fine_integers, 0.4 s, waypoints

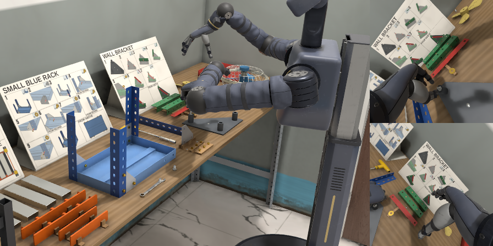R 507 -320 1060, 0 0 -100, 100 0 0, 96, tips 15 -12 123, 21 106 124, 4 106 125, -13 107 122, -28 104 102. L 489 -158 878, 9 3 -100, -86 50 -6, 8, tips 15 -30 125, 16 -64 126, 7 -43 74, -10 -41 66, -21 -40 59. Base. Camera 123 1770 1638, 18 -90 -39, -97 -22 5
50714,-31952,106019,-22206,-22215,4,9600,1493,-1204,12306,2112,10564,12424,394,10632,12533,-1255,10667,12163,-2816,10435,10223,48897,-15762,87788,-15300,26409,-268,847,1493,-3006,12455,1561,-6360,12573,653,-4347,7380,-964,-4050,6567,-2127,-3953,5919,0,0,0

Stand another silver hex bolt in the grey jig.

50709,-31946,106022,-22210,-22216,3,9600,1492,-1200,12307,2112,10562,12425,393,10631,12533,-1256,10666,12164,-2816,10434,10224,48975,-15297,91831,-15185,26467,-292,862,1480,-3018,12455,1549,-6352,12572,649,-4357,7343,-970,-4049,6578,-2105,-3949,5918,-1,0,-5
